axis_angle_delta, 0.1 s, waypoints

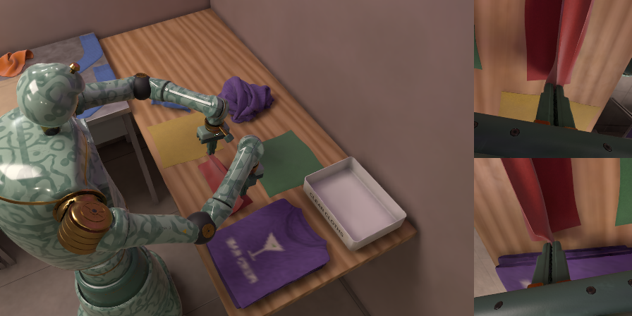R 528 -125 896, -17 -1 -98, 98 2 -17, 2. L 510 99 894, -18 0 -98, -98 -1 18, 2. Base. Camera 198 -813 1984, 27 58 -77, 89 -45 -3

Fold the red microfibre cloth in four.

right position: 1.3 0.0 -2.9; rotation: -0.08 -1.00 0.03 1.1; gripper: 0.0
left position: 1.0 0.1 -2.9; rotation: -0.15 0.97 0.19 2.7; gripper: 0.0
base: 0.0 0.0 0.0
